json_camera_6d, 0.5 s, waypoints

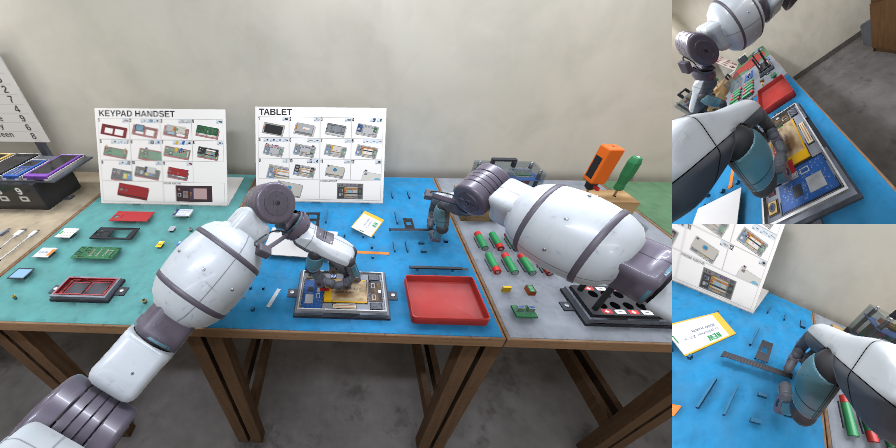R 268 25 861, -14 77 63, 17 -60 78, 7, tips 24 39 133, 26 78 135, 9 55 92. L 0 145 708, 7 80 60, -100 4 7, 0, tips 24 -49 131, 28 -64 133, 9 -56 79. Base. Camera 556, 0 -80 -60
{"right": {"position": [0.268, 0.025, 0.861], "rotation": [-0.976, -0.214, 0.043, 0.167, -0.604, 0.779], "gripper": 0.007, "thumb": [0.024, 0.039, 0.133], "index": [0.026, 0.078, 0.135], "middle": [0.009, 0.055, 0.092]}, "left": {"position": [0.000, 0.145, 0.708], "rotation": [-0.035, 0.599, -0.800, -0.997, 0.038, 0.072], "gripper": 0.000, "thumb": [0.024, -0.049, 0.131], "index": [0.028, -0.064, 0.133], "middle": [0.009, -0.056, 0.079]}, "base": [0.000, 0.000, 0.000]}

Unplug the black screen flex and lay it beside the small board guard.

{"right": {"position": [0.266, 0.043, 0.861], "rotation": [-0.976, -0.214, 0.044, 0.167, -0.602, 0.781], "gripper": 0.008, "thumb": [0.024, 0.038, 0.134], "index": [0.026, 0.078, 0.135], "middle": [0.009, 0.055, 0.092]}, "left": {"position": [0.001, 0.156, 0.717], "rotation": [-0.036, 0.594, -0.804, -0.997, 0.039, 0.073], "gripper": 0.001, "thumb": [0.025, -0.054, 0.131], "index": [0.029, -0.060, 0.133], "middle": [0.009, -0.056, 0.079]}, "base": [0.000, 0.000, 0.000]}
